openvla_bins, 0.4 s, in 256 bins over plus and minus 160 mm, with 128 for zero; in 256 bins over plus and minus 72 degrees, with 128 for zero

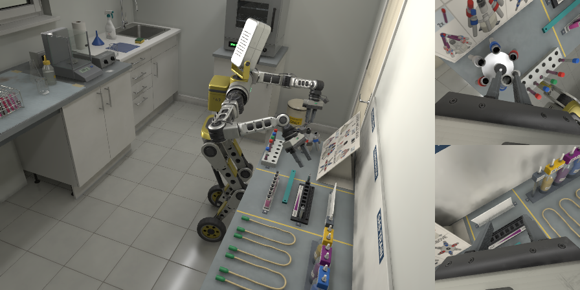R 389 71 1463, 50 87 2, -65 38 -66, 64. L 545 -145 1959, -16 96 23, -92 -6 -40, 25. Base. Camera 1886, 6 -84 -55

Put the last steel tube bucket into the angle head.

128 128 128 128 128 128 149 127 131 132 128 128 128 40 128 128 128
